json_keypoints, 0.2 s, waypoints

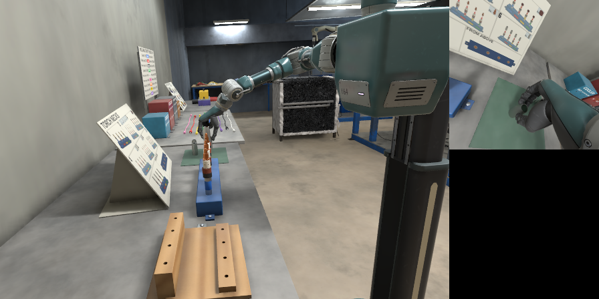R 462 -469 898, 2 0 -100, 96 -27 2, 17, tips 16 29 124, 23 61 125, 6 60 125, -10 40 60, -21 40 54. Base. Camera 471 667 1180, -6 -96 -29, -100 8 -5
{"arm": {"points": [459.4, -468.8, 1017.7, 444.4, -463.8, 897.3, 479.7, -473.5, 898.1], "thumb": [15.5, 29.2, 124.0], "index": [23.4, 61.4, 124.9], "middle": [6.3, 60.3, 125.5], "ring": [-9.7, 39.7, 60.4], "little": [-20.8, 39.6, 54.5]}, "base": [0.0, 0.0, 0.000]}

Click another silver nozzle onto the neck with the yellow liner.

{"arm": {"points": [461.1, -433.9, 1067.1, 452.2, -431.3, 947.0, 473.0, -436.1, 947.2], "thumb": [15.5, 42.2, 120.0], "index": [22.5, 55.4, 123.0], "middle": [6.3, 52.3, 121.5], "ring": [-9.7, 40.7, 57.4], "little": [-20.8, 39.6, 52.5]}, "base": [0.1, 0.0, 0.000]}
